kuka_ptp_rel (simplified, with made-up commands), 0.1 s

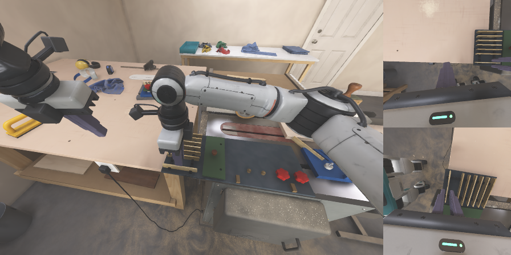R joints 87 6 -80 95 88 -100 8, 386 41 1004, 0 -1 -100, 99 -16 0, 15. L joints 98 64 -70 127 93 -101 63, 408 261 1113, 31 0 -95, 0 -100 0, 0. Torso joints 403. Base. Head 0 44. Camera 152 1 1376, 72 0 -69, 0 -100 0

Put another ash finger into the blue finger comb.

R: PTP_REL {A1 -0.13, A2 -0.10, A3 -0.14, A4 -0.02, A5 -0.17, A6 0.09, A7 0.07}
L: PTP_REL {A1 -0.04, A2 0.21, A3 0.04, A4 0.08, A5 0.03, A6 0.08, A7 -0.12}
L: GRIP(0.4)
